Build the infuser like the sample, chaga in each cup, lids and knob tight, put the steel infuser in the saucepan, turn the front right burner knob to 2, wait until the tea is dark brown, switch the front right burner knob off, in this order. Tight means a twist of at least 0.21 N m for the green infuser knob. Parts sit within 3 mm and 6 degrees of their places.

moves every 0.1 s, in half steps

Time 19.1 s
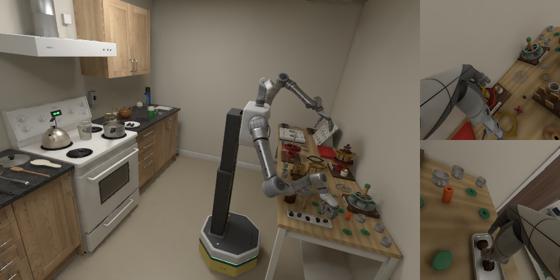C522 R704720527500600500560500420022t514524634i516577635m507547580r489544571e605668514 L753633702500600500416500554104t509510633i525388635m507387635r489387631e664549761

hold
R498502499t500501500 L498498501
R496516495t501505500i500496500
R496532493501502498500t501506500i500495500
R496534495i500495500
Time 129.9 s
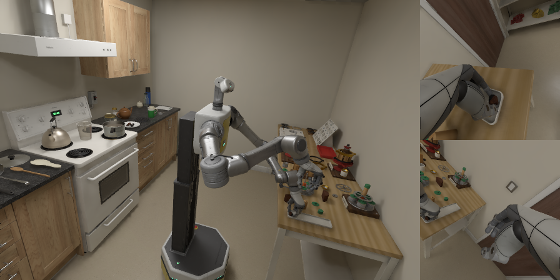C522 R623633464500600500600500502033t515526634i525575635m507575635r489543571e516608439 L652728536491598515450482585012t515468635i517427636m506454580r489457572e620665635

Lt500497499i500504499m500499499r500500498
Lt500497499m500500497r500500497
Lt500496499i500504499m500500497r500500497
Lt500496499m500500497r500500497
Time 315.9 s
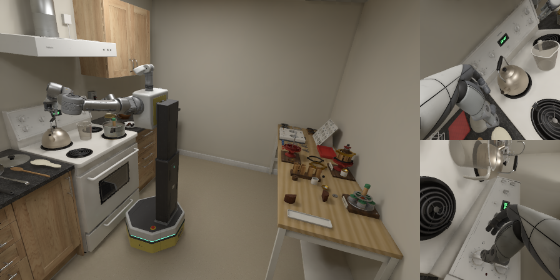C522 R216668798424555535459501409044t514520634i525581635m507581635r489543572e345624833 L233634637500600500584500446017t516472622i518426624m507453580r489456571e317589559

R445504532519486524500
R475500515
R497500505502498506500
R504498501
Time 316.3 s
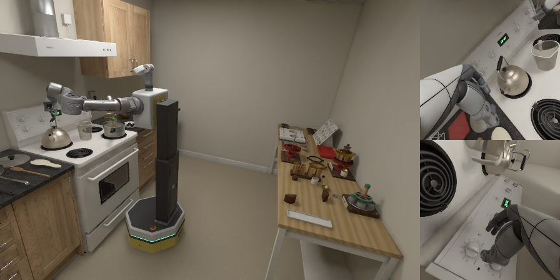C522 R208668802416544534465504407044t514520634i525581635m507581635r489543572e341627830 L233634637500600500584500446017t516472622i518426624m507453580r489456571e317589559

hold
hold
hold
R502500499
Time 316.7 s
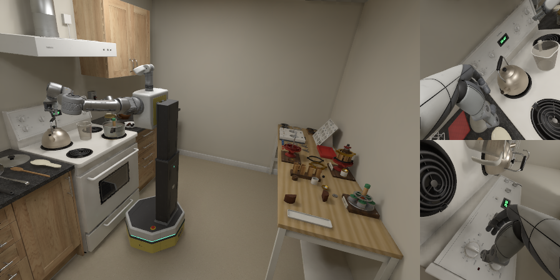C522 R208668802416543533465504406044t514520634i525581635m507581635r489543572e341628830 L233634637500600500584500446017t516472622i518426624m507453580r489456571e317589559

R502498499
R502498499
hold
hold
R491514511
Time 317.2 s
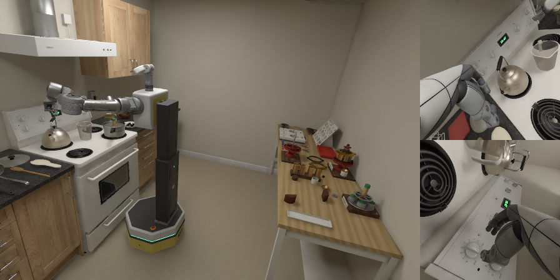C522 R207668802416543533465504406044t514520634i525581635m507581635r489543572e341628829 L233634637500600500584500446017t516472622i518426624m507453580r489456571e317589559

R479532521t501504500i500496500m500496500
R467536524m500495500
R460532522t501504500i500496500m500495500
R461520517502502499500t501504500i500496500m500495500
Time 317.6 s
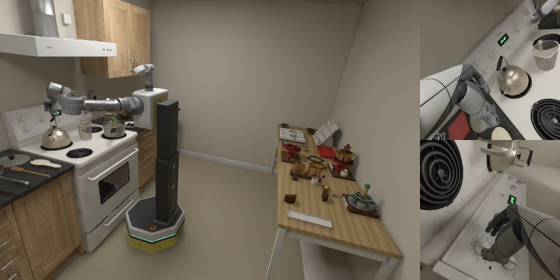C522 R200676806416543533465504406036t514524634i525577635m507576635r489543572e334629824 L233634637500600500584500446017t516472622i518426624m507453580r489456571e317589559

R470510513i500496500m500495500
R485500506t500503500i500496500m500495500
R499498502t500503500i500496500m500495500
Rt501503500i500496500m500495500
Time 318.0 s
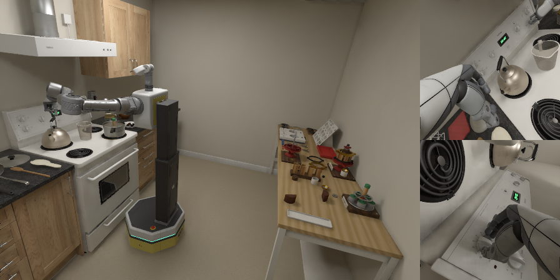C522 R195677808417543534464505407027t515528634i525572635m507571636r489543572e329628819 L233634637500600500584500446017t516472622i518426624m507453580r489456571e317589559

Rt501504500i500496500m499500500
Rt501504500i500496500m500500499
Rt501504500i500496500
Rt501503500i500496500
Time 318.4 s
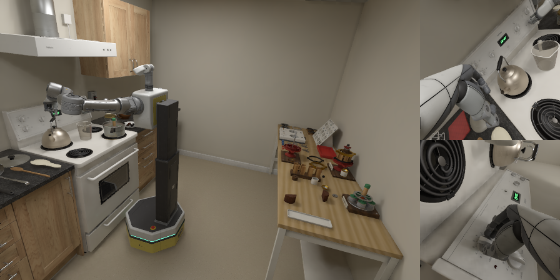C522 R195677808417543534464505407020t516533634i525567635m507571635r489543572e329628819 L233634637500600500584500446017t516472622i518426624m507453580r489456571e317589559

Rt500503500i500495500
Rt500503500i500495500
Rt500503500i500495500
Rt500503500i500495500
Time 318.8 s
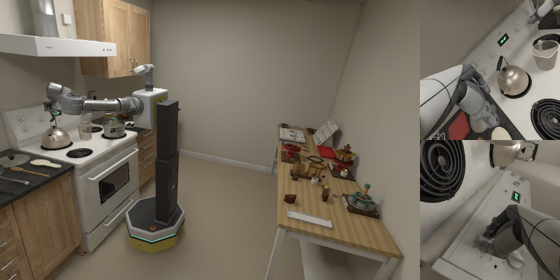C522 R195677808417543534464505407015t516536634i526562636m507571635r489543572e329628819 L233634637500600500584500446017t516472622i518426624m507453580r489456571e317589559

Rt500503499i500498499m500498499
Rt501513496i498493497m499493498r500501497
Rt502523491i497488495m499489496r500500497
Rt503526489i497487494m499487495r500500497
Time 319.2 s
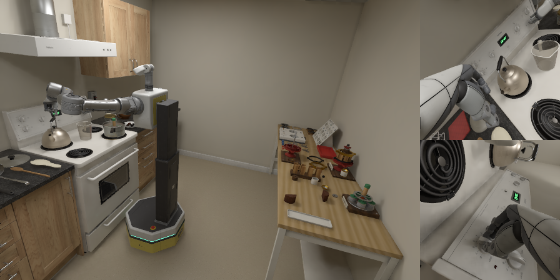C522 R195677808417543534464505407011t516538634i525559635m507570635r489544569e329628819 L233634637500600500584500446017t516472622i518426624m507453580r489456571e317589559

Rt503526490m499486495r500500497
Rt502526490r500500497
R502498501504500499500t502526489i498488495r500500497
R501500498531494491500t502526489r500501497
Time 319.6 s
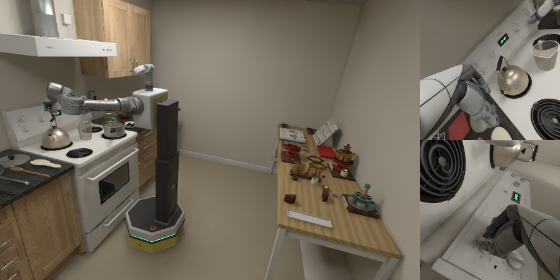C522 R195677808416543534465506407010t517538634i525559635m506570635r489543566e329627819 L233634637500600500584500446017t516472622i518426624m507453580r489456571e317589559

R501502496560488483500t502526489r500501497
R501504496571484480500t502526489r500501497
R501504498575484477500t502527489i497489496r500501497
R503504497575484477500t502527489m500488495
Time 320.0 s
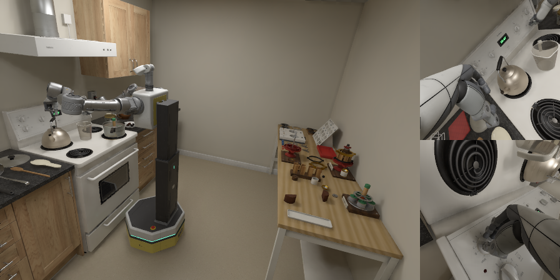C522 R195678808417535544479554418010t516537634i525558634m506569635r489545562e320608813 L233634637500600500584500446017t516472622i518426624m507453580r489456571e317589559

R504504499575484479500t502527489r500501499
R502504499575486479500t502527488r500501499
R502502499575486479500t502526489i498488495m500499500
R502502499575484477500t502526489
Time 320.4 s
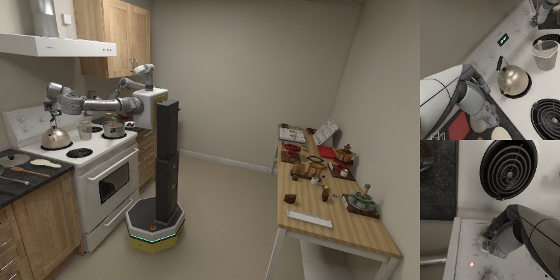C522 R195678808416520550497591459004t517539633i525560635m506560631r489546560e309593794 L233634637500600500584500446017t516472622i518426624m507453580r489456571e317589559

R502504501575486477500t501524490i497486494
R504504501577486478500t501523490m500496498e478534446
R502504501573486479500t501523490e486550465
R502502501556488484500t501523490e489546476
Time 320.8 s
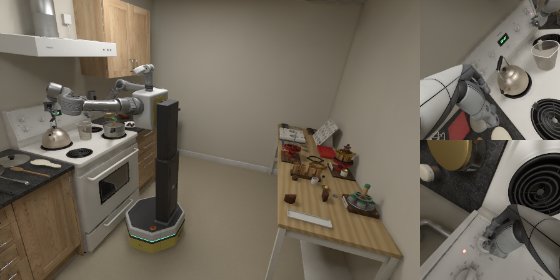C522 R196678808412507547515598513004t517540633i526560635m506560631r489546560e305597783 L233634637500600500584500446017t516472622i518426624m507453580r489456571e317590559

R502502499539492489500t501523490m500497499e494542487
R502500499521496494500t501523490
R502500499t501523490
Rt501523490
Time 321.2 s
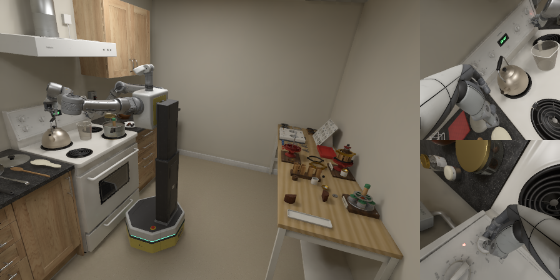C522 R196678808411504545520593531004t517540633i526560635m506561631r489546560e304601782 L233634637500600500584500446017t516472622i518426624m507453580r489456571e317589559

Rt501523490m500496498
Rt500517494i498489496m500497499
R501502498t500506498i499496499m500499500
R499502498499498502500t500499500i500501500m500501500e499520504
R499502498e502520506
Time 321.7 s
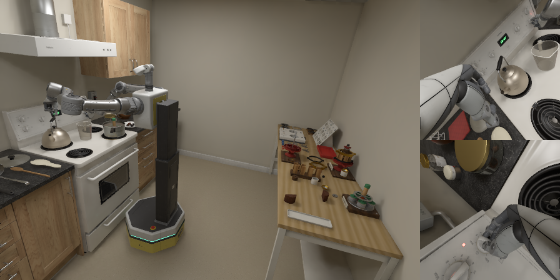C522 R196678808411503545519593531007t516538634i526561636m507561632r489546560e304602783 L233634637500600500584500446017t516472622i518426624m507453580r489456571e317589559

Ri500501500m500501500
Rt500500499m500501500
Rt500498500i500503500m500503501
Rt499493500i500510500m500509502r500499503
Rt498489500i500516499m500513502r500499506
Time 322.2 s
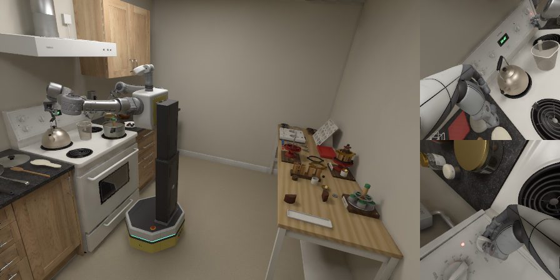C522 R195678808410503544518593531011t516536633i526563635m507564632r489546560e304603784 L233634636500600500584500446017t516472622i518426624m507453580r489456571e317590559

Rt499491501i499517499m500515503r500499507
R508498500i499506500m500512503r500499506
R536496488i500499500m500504501r500499505e508488523
R563494474i500496501m500499500e517480545
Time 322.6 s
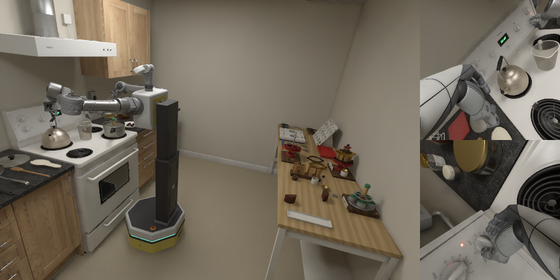C522 R198678807410503544519593531037t514526634i525578635m507580636r489544569e305600786 L233634637500600500584500446017t516472622i518426624m507453580r489456571e317589559

R566502463498500501500m500496500r500499502e520496548
R555508458e514518535
R530508473m500498500e506518515
R510504491m500499500e501514502
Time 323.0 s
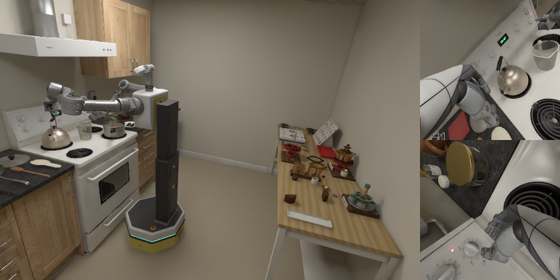C522 R209680799410503544519593530034t514526634i525576636m507577635r489543571e309600794 L233634637500600500584500446017t516472622i518426624m507453580r489456571e317590559

hold
hold
hold
hold
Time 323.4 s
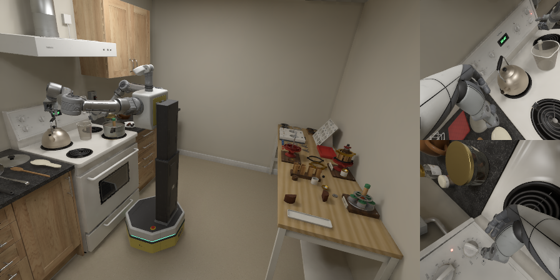C522 R209680799410503544518593530034t514526634i525576636m507576635r489543571e309600795 L233634637500600500584500446017t516472622i518426624m507453580r489456571e317590559

R506498500
R506498500
hold
hold
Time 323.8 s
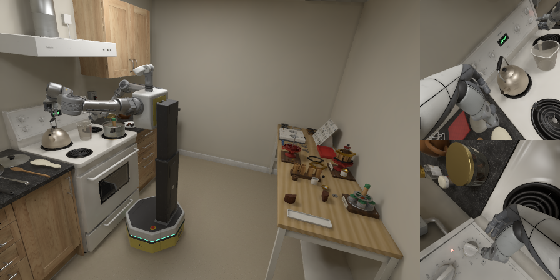C522 R209680799410503544518593530034t514526634i525576636m507576635r489543571e309600795 L233634637500600500584500446017t516472622i518426624m507453580r489456571e317590559

R489490520498502501500t501504500i500496500m500496500e502518506
R474484534t501505500i500494500m500495500e503528512
R464488541498500501500t501505500i500494500m500495500
R458494537498500501500t501505500i500494500m500495500
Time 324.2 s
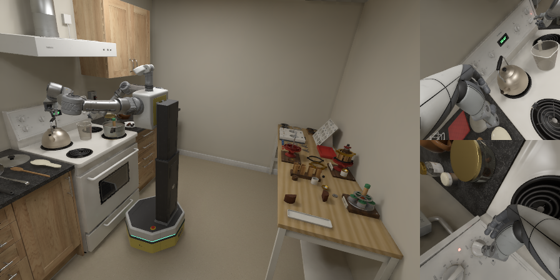C522 R202678806411504545519594529023t515531634i525569636m507571635r489543571e310604796 L233634637500600500584500446017t516472622i518426624m507453580r489456571e317590559

R460494526t501504500i500494500m500495500
R466500514t501504500i500494500m500495500
R483500507t501504500i500494500m500495500
Rt501504500i500494500m500495500
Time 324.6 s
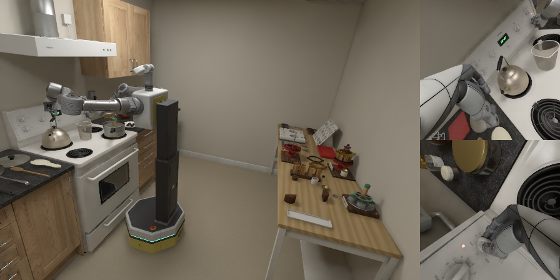C522 R196678808411504545519594529011t516536634i525562636m507564635r489543571e308608792 L233634636500600500584500446017t516472622i518426624m507453580r489456571e317589559

R501496504t501504500i500493499m500496500
Rt501504500i500498499m500495500
Rt500504499i499496499m500499500
Rt501515495i498492497m500495498r500501498
Rt503525490i497486495m499491495r500500497
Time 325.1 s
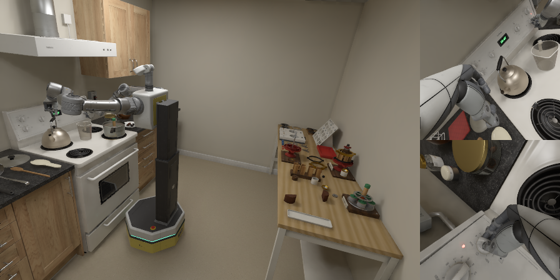C522 R196678808411504545519594529005t517539634i525559636m507560635r489544570e308609792 L233634637500600500584500446017t516472622i518426624m507453580r489456571e317590559

Rt503528488i497485494m499488494r500500497
Rt503528488i497484493m499488494r500500497
Rt503527488r500500497
Rt503527488r500500497
